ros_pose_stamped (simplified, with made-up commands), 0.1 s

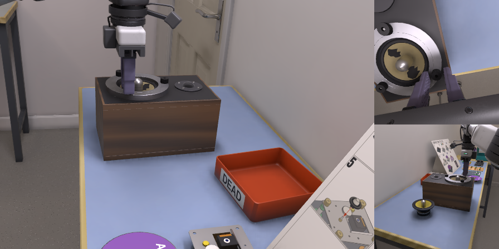R 609 -204 157, 1 0 -100, -26 -96 0, 25. Base. Camera 323 -873 433, 49 75 -44, 86 -51 8
pose: {position: {x: 0.6094, y: -0.2043, z: 0.1570}, orientation: {x: 0.991, y: -0.132, z: 0.004, w: 0.001}}
gripper: {position: 0.0254}
base: {forward: 0.0000, left: 0.0000, turn_left: 0.000}

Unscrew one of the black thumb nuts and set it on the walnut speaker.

pose: {position: {x: 0.6093, y: -0.2035, z: 0.1569}, orientation: {x: 0.982, y: -0.186, z: 0.004, w: 0.001}}
gripper: {position: 0.0094}
